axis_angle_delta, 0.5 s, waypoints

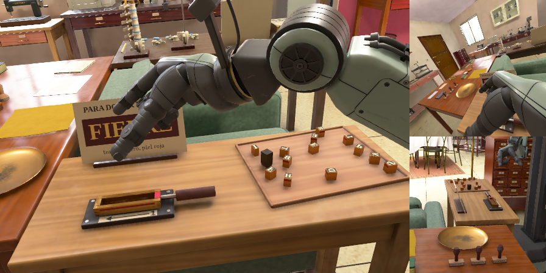R 391 494 1020, 0 84 -54, 100 1 1, 78, tips 20 -11 148, 20 118 150, 8 53 90, -14 49 80. Camera -24 452 1213, 86 -15 -49, -21 -98 -7

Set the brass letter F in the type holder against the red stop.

position: 2.0 -4.4 -2.5; rotation: -0.60 -0.45 0.66 21.2; gripper: 4.9; thumb: 0.0 2.1 0.1; index: 0.0 -2.0 0.0; middle: 0.0 0.0 0.0; ring: 0.0 0.0 0.0
